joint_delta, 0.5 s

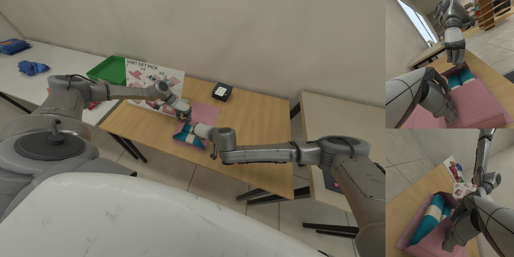R joints 59 28 -99 113 1 -48 44, 479 117 94, 42 6 -91, 14 98 13, 2, tips 17 34 121, 20 54 125, 7 49 67, -11 47 60. L joints 45 64 -75 86 -49 45 98, 531 230 91, -9 -14 -99, -14 98 -13, 1, tips 17 -34 120, 21 -55 125, 7 -48 68, -11 -47 60. Torso joints 819. Base. Head 21 56. Camera 121 27 706, 52 20 -83, 36 -93 0

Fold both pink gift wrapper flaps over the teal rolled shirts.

R498528499481492631467501t500499500i500501501m500500501r500499500 L457519528540508423496502t500501500i499498500m500500500r500501500 B500500500
